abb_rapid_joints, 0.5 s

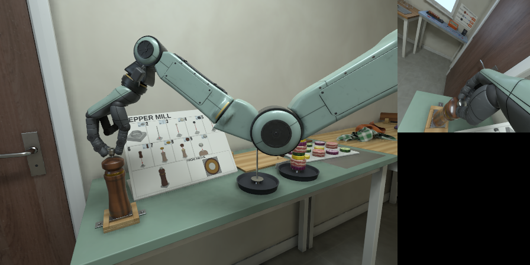R joints -6 51 79 10 -94 -13, 810 133 203, 1 1 -100, 92 39 1, 13, tips 20 39 148, 30 73 150, 8 70 149, -14 52 67. Torso joints 589. Base. Camera 404 488 325, 40 -90 -19, -92 -39 -6
MoveAbsJ [-6.0,51.4,78.8,10.4,-93.9,-12.7], vmax, fine, tool0;
g_MoveTo 13.3;
Set_thumb [20.4,38.9,148.4];
Set_index [29.8,73.1,149.5];
Set_middle [7.6,69.5,148.7];
Set_ring [-13.8,51.7,67.1];
Set_torso [588.7];
Set_base [0.0,0.0,0.0];

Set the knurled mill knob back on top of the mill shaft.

MoveAbsJ [-6.1,50.8,77.9,10.3,-93.0,-13.2], vmax, fine, tool0;
g_MoveTo 0.0;
Set_thumb [24.0,72.6,134.6];
Set_index [27.0,53.7,141.7];
Set_middle [7.2,55.6,142.4];
Set_ring [-13.9,51.7,67.0];
